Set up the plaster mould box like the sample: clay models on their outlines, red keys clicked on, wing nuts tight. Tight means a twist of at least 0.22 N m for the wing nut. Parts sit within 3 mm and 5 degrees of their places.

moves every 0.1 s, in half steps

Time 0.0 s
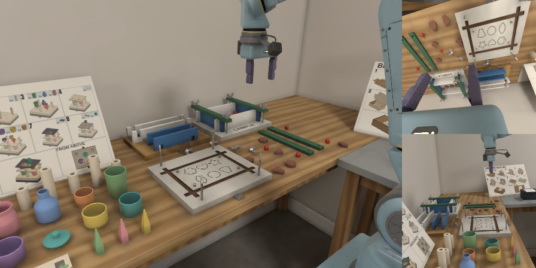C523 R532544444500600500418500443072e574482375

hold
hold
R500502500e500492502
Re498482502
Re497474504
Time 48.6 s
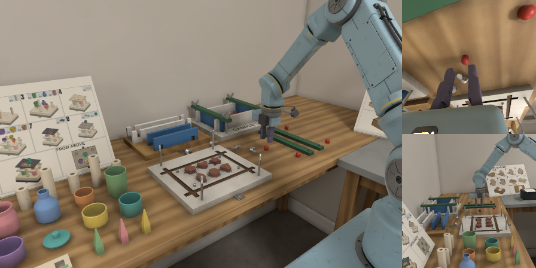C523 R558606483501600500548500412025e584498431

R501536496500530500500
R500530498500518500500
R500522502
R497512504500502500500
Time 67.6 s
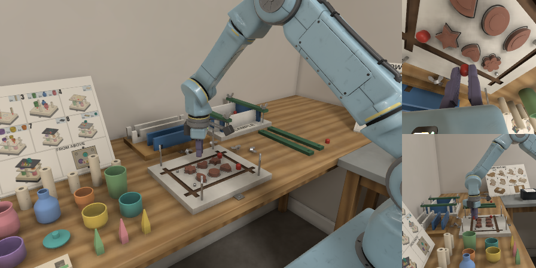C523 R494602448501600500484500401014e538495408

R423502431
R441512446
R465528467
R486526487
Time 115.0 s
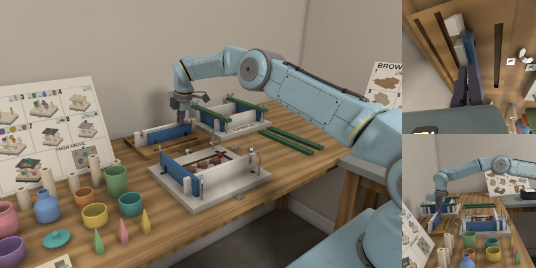C523 R479595505488598518557521421000e535535433

hold
R500502502500500500500
hold
hold
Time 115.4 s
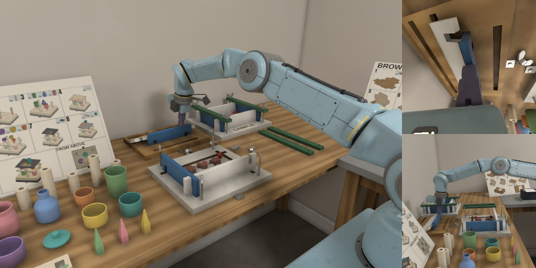C523 R479598505489598516557520420000e536535433

hold
hold
R498484498
R499468492500504500521
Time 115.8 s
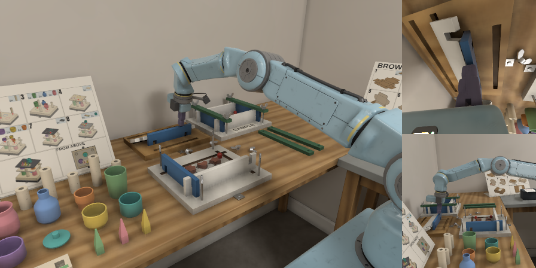C523 R479596504489598516557519420000e535535433

R502470468498516500500
R506486444496528497500
R506496434496534497500
R509496418494542497500
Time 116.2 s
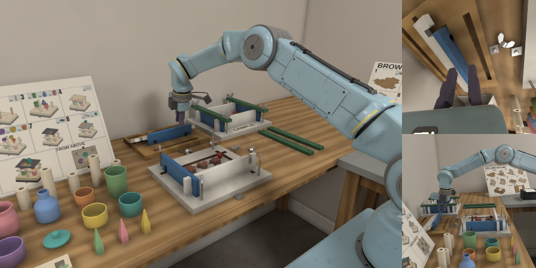C523 R480593494493598516542517411021e536521427

R512498401494550497500
R512496388494556497500
R513498386492558499500
R513498386492558501500
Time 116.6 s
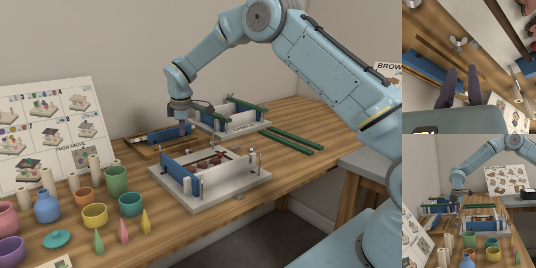C523 R483592468501599512497512401021e535504414

R512498390492556501500
R510498388492556501500
R511498386492556501500
R510498388494556501500
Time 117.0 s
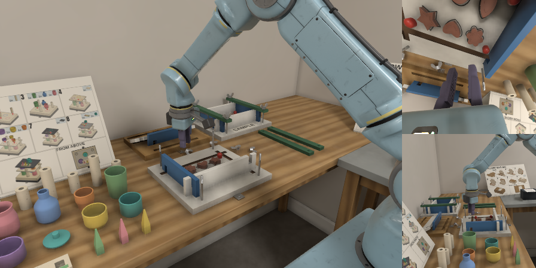C523 R486592444503600506456507410021e534492400

R510498388493558503500
R508498390493556503500
R509498398493552503500
R506508422495540503500
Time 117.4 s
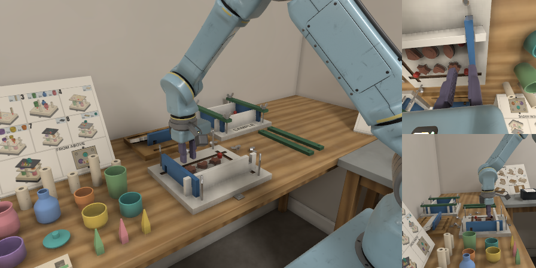C523 R488591420502600501424502435021e534484386

R505516452498524502500
R502514480498512500500
hold
R500500500
hold
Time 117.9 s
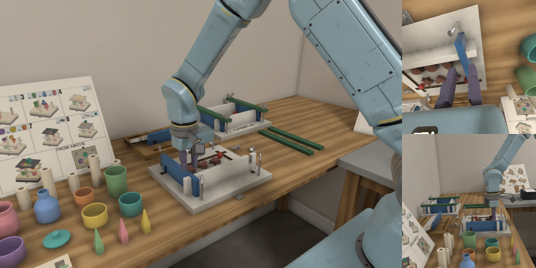C523 R488594416501600500419501442021e533483382

R500502500
R500514502
R497530504500500502500
R497534504
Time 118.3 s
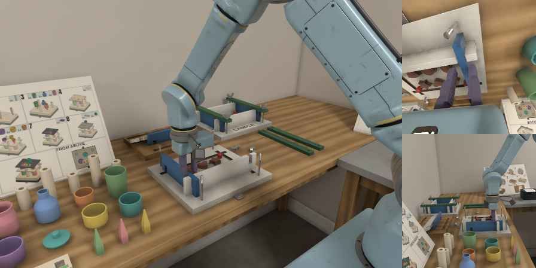C523 R488598417501600500419501442021e532485384

R502526502
R502514500502498500500
R500506500
R500500500500500500500
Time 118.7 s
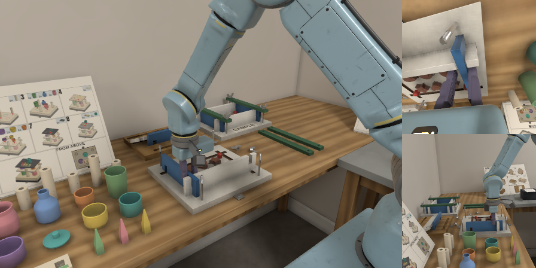C523 R488601417501600501419501441021e530487385

R500500500500500500479
hold
R500500500
hold
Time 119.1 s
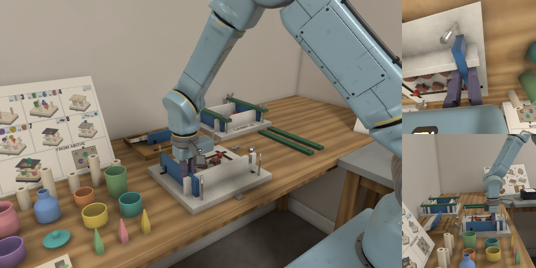C523 R488601417501600501419501441011e530487385

hold
hold
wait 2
R500490500
R500480500
